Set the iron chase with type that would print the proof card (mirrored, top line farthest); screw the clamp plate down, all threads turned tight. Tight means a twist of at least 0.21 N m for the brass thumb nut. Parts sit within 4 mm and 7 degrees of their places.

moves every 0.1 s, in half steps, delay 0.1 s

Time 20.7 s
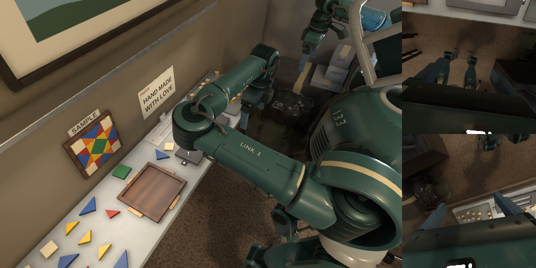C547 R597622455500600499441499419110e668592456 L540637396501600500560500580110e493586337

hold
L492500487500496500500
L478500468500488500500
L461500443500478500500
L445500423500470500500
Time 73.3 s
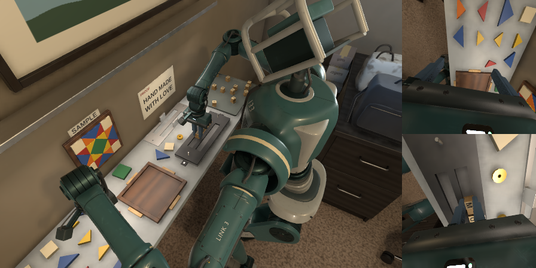C547 R493694430500600500413500549017e530617491 L435662316500600500422500563110e491622268

hold
hold
R502504501500500500510
R502504501500500500509
hold
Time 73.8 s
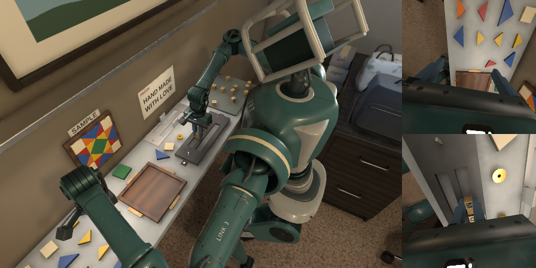C547 R493694430500600500413500549025e530617491 L435662316500600500422500563110e491622268

hold
R501490498
R501470498
R501458517500486500500
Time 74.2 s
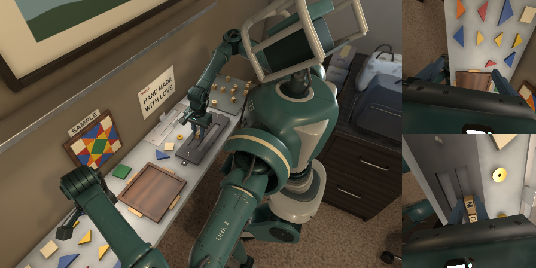C547 R494693430500600500413500549026e530617491 L435662316500600500422500563110e491622268

R504460545501464498500
R508474577501444498500
R510488603500430500500e572488551
R512496618500420500500e585496554
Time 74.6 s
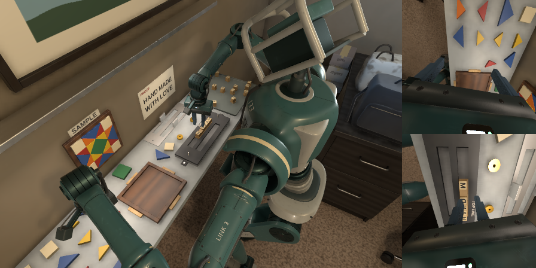C547 R495686442500600500402500521026e538613497 L435662316500600500422500563110e491622268

R513500621500418500500e583508547
R511502623503418500500e580510539
R511504623503418500500e578506532
R513504621501416498500e567506523
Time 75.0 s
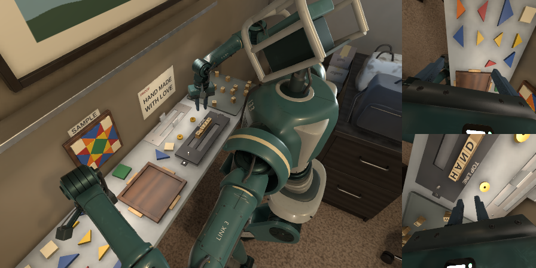C547 R498686471500600500410500455026e560614509 L435662316500600500422500563110e491622268

R513506621501416498500
R512510613500422500500
R511514598500434500500
R507512572503450500500
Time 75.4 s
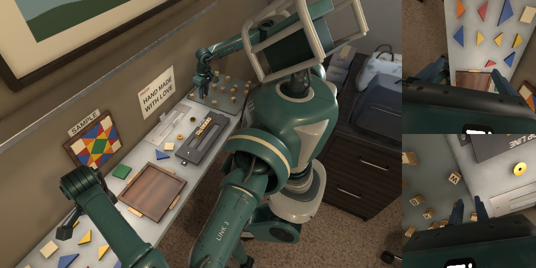C547 R500688492500600499443499418026e569615512 L435662316500600500422500563110e491622268

R503510542503468500500
R500506521502482501500
R501502508
R500500503500498500500
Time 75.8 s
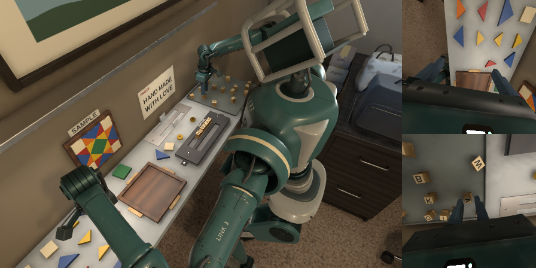C547 R501690501500600500462500408026e573617512 L435662316500600500422500563110e491622268

hold
hold
hold
R500510503
R500520503
